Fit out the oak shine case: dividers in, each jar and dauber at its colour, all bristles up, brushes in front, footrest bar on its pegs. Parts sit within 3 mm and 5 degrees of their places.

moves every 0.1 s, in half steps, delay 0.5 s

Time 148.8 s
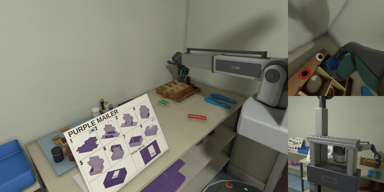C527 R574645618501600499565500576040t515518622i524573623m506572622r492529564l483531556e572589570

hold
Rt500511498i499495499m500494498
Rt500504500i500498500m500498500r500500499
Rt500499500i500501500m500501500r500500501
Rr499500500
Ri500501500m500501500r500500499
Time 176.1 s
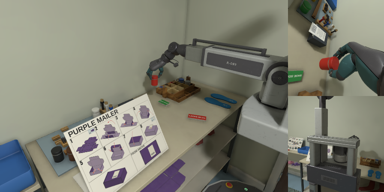C527 R515611547493592539402500482040t514518622i524574623m506573623r492529564l483531556e564563514

R559512587502532501500
R559512587503534499500
R556518584501534498500
R554528578501534498500
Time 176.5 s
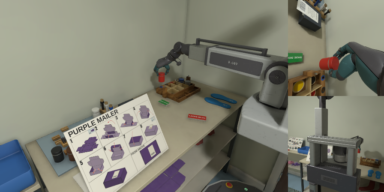C527 R529613566503592540400500506040t514518622i524573623m506573623r492529564l483531556e572564525

R544540561503526499500
R527554539503514499500
R515554521
R508542507
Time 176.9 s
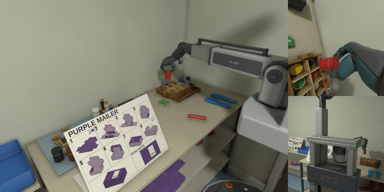C527 R541615583511592538404500528040t514518622i524573623m506573623r492529564l483531556e577566534

R502524501
R501510498
hold
hold
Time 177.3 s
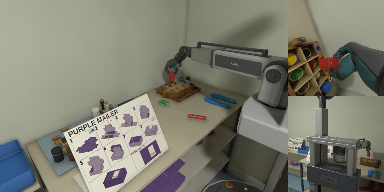C527 R549625595518592536410500543040t514518622i524573623m506573623r492529564l483531556e580573543

hold
hold
R501500498
hold
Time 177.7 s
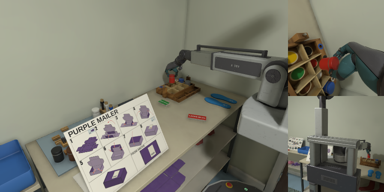C527 R549630596518591536410501543040t514518622i524573623m506573623r492529564l483531556e581578544

R501500498
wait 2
R500508500497500501500
R500518500495500502500
R500530500495498502500
R500542500
R503550499498500499500t502515497i500492499m499492498l500500501
R503550499
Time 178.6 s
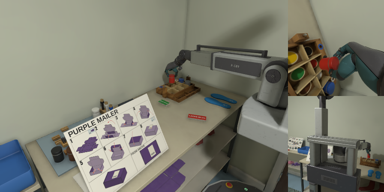C527 R549630595518592536410501543040t514518622i524573623m506573623r492529564l483531556e580578544

R501544498
R501532498
R501522498
R503514499
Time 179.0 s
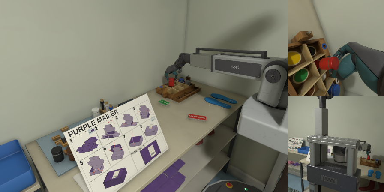C527 R549638596517593533409501542040t514518622i524573623m506573623r492529564l483531556e580584546

R503506499
R503502499
hold
hold
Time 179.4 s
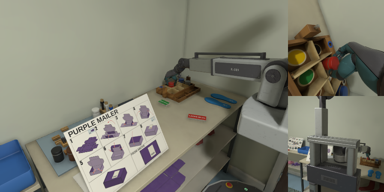C527 R549647596517593533410502543040t515518622i525573623m505572623r492529564l483531556e580591546

Rt501508499i499496500m500497499r500500499
Rt499500500i500499500m500501500r500500501l500500501
Rt500499500i500501500r499500500l499500500
Rr500500499l500500499
Rt501500500i500501500m500501500r500500499l501500500
Rt500499500i500501500m500502500l501500500
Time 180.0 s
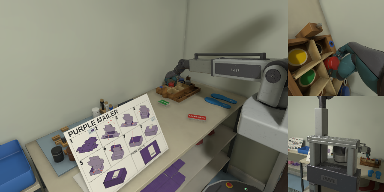C527 R549648596517593533410501543040t515518622i525573623m505572623r492529564l483531556e580593546

Rt500496500i500505500m500505500r500500501l500500501
Rt500494500i500507500m500508500r500501507l500499505
Rt500497500i499506500m501506500r500501506l500501510
Rt500501500i499503500l500501506
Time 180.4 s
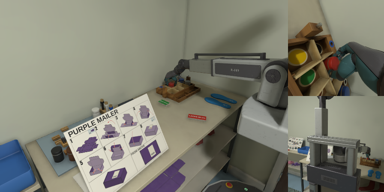C527 R549648596517593533410502543043t515516622i525575623m505573623r492529564l482531556e580593546

R501494498r500501503l500501505
R499482497m500501500r500501503
R495470487500498500500
R487460473497494501500r499501503l500501502
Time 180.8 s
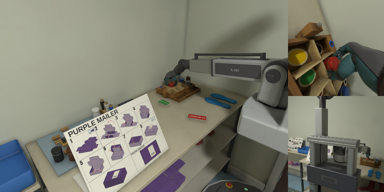C527 R549648596517593533410502543054t515511622i525580623m505580623r492529568l482530559e580593546

R474462453496490500500r499501503l500501502
R461470432494484500500l500501502
R454482418494480500500r500500502l500501502
R449492412491480501500
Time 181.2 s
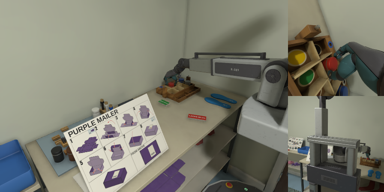C527 R548645595517593533409502542054t515513622i524582623m506582623r492531573l482531565e580592546

R447496409491480501500r500500501l500500502
R447496409491480501500l501500502
R448496410491480501500
R448496410491480501500
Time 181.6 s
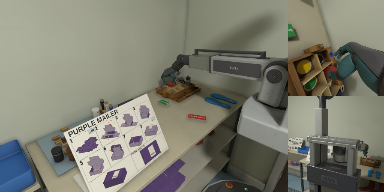C527 R541638583514594531406503533054t515513622i524582623m506582623r491532576l482532568e577584539

R448496410491480501500l500500501
R448496412491478501500
R446498411489478500500
R448498412491480501500
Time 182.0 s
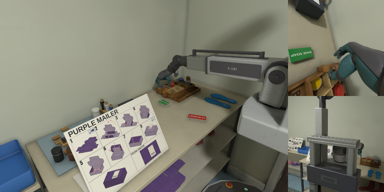C527 R529636563510596528402505518054t515513622i524582623m506582623r491532578l482532570e569582527

R448496410491480501500
R448496410491480501500
R448498412491480501500
R448498412489480500500
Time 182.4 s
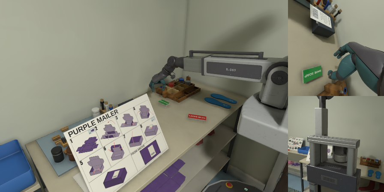C527 R517635543506597523400506502054t515513622i524582623m506582623r491532578l482532570e562580515

R448496412489480500500
R448496412491480501500
R448496412491480501500
R448496412491478501500
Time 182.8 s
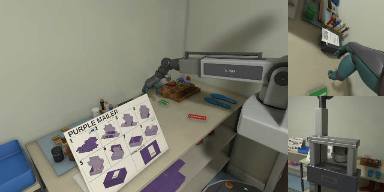C527 R505635523504598518401506486054t515513622i524582623m506582623r491532578l482532570e552579504

R448496412490478503500
R448496412490480503500
R448498412491482501500
R449500414492482499500
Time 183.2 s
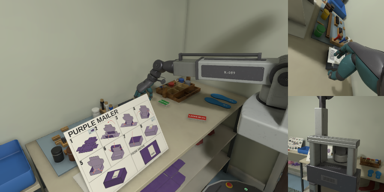C527 R493634502502599512404505471054t515513622i524582623m506582623r491532578l482532570e541578493

R454506423491484501500
R463516437493484501500
R476522458495488502500
R488524478496494500500
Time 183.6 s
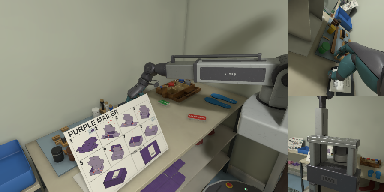C527 R480633482500600506410503456054t515513622i524582623m506582623r491532578l482532570e530578483

R497520490
hold
hold
R502500501
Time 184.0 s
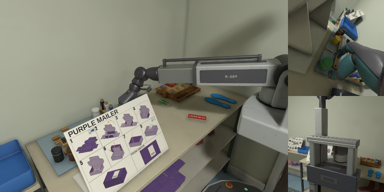C527 R471635466500600501417501444054t515513622i524582623m506582623r491532578l482532570e518580474

hold
hold
hold
R504500502
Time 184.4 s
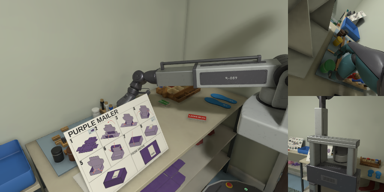C527 R469638464500600500418500443054t515513622i524582623m506582623r491532578l482532570e515584472

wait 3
R500508500t500499500i500501500m500501500
R500518500
R500528500i500501500m500501500
R503534499t500499500
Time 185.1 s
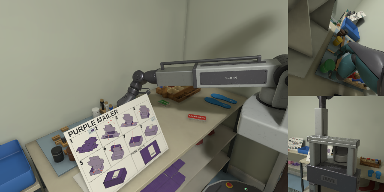C527 R469639464500600500418500443054t515513622i524582623m506582623r491532578l482532570e515584472

R503530499
R502522501
R502512501
R503504499
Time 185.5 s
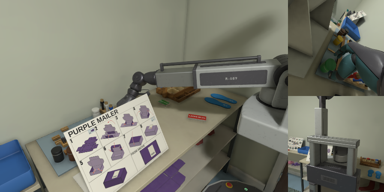C527 R469641464500600500418500443055t515512622i524583623m506583623r491532578l482532570e515585472

hold
hold
Rt500502500m500498500
Rt500506500i500496500m500495500
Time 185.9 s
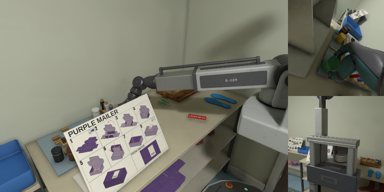C527 R469647465500600500418500443056t515512622i524583623m506583623r491532578l482532570e515591473

Rt500509500i500493500m500492500
Rt500510500i500490500m500490500
Rt500508500i500491500m500495500
Rt500495500i500499500m500499500
Rt501501499i499497500m500497499r500499498l501500500
Rt501508497i499495499m500494498r500499496l501499496
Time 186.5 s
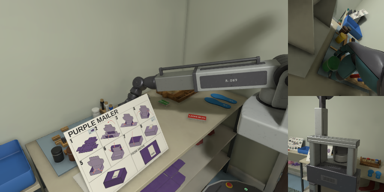C527 R469647464500600500418500443050t515515622i524581623m506580623r491532578l482532570e515591473

R502498501t501513497i499492499m500493498l502499496
R502486501r500499496l502499496
R504472502t501515497i499489499m500490498r500499496l502500496
R507456505r500499496l501499496
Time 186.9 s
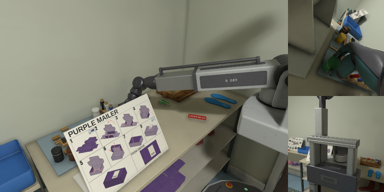C527 R469647464500600500418500443043t515517623i524575623m506575623r491532578l482532570e515591473

R511440511i499490499m500491498r500499496l501499496
R521430524500504500500m500492498r500499496l500499496
R532430537500510500500t500515497r500499496
R540442545500520500500t500516497r500499496
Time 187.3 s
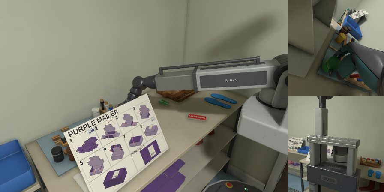C527 R469646465500600500418500443040t515518622i524574623m506573623r491531575l483531566e515590473

R542458552500532500500r500500496l501501498
R547472558500536500500i499492499r500500496
R553482567502538501500
R559490572502538501500t502516497r500500496
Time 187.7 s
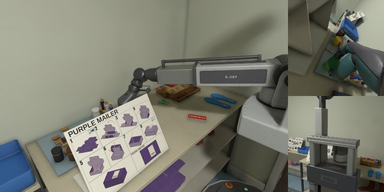C527 R471634468500600500417500444040t515518622i524573623m506572623r491529571l484530560e517580475

R564496576501536498500
R562500580501536498500
R562502580502538501500
R563502578503538499500
